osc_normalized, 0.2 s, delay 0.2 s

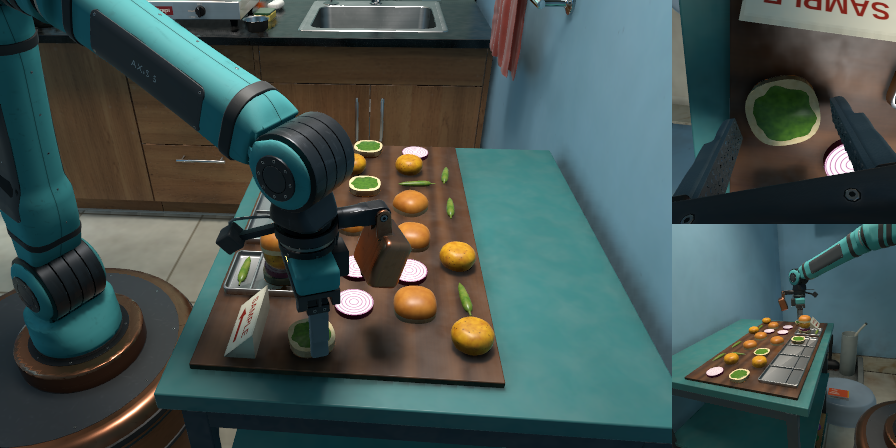R 621 -301 43, 0 0 -100, -36 93 0, 71. Base. Camera 712 -794 518, -10 83 -55, 99 11 -1

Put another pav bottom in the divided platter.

[-0.001, 0.001, -0.007, 0.000, 0.000, 0.000, -0.30, 0.000, 0.000, 0.000]
